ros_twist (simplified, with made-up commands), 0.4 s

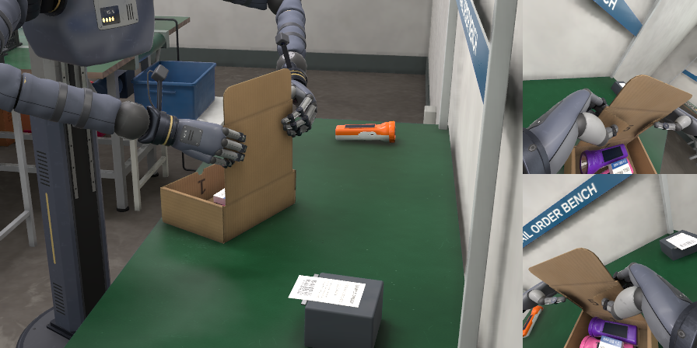R 524 -69 972, -1 91 -42, 100 1 -1, 9, tips 15 35 123, 21 59 125, 4 60 125, -13 66 121, -28 59 109. L 523 93 971, 0 -91 -42, -100 0 1, 10, tips 14 -35 123, 21 -59 124, 4 -60 124, -13 -63 121, -28 -59 110. Base. Camera 1456 -1183 1478, -57 73 -37, 79 61 -1

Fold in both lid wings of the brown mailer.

right_twist: {linear: {x: -0.017, y: -0.004, z: 0.000}, angular: {x: 0.00, y: 0.00, z: 0.00}}
right_gripper: {position: 0.050}
right_thumb: {thumb_x: 0.000, thumb_y: -0.065, thumb_z: 0.001}
right_index: {index_x: 0.000, index_y: 0.057, index_z: 0.001}
right_middle: {middle_x: 0.002, middle_y: 0.061, middle_z: -0.001}
right_ring: {ring_x: 0.000, ring_y: 0.047, ring_z: 0.003}
right_little: {little_x: 0.000, little_y: 0.065, little_z: -0.002}
left_twist: {linear: {x: -0.018, y: 0.003, z: 0.001}, angular: {x: 0.00, y: 0.00, z: 0.00}}
left_gripper: {position: 0.051}
left_thumb: {thumb_x: 0.001, thumb_y: 0.065, thumb_z: 0.002}
left_index: {index_x: 0.000, index_y: -0.057, index_z: 0.003}
left_middle: {middle_x: 0.000, middle_y: -0.057, middle_z: 0.001}
left_ring: {ring_x: 0.000, ring_y: -0.048, ring_z: 0.000}
left_little: {little_x: 0.003, little_y: -0.069, little_z: -0.002}
cmd_vel: {linear: {x: 0.000, y: 0.000}, angular: {z: 0.000}}
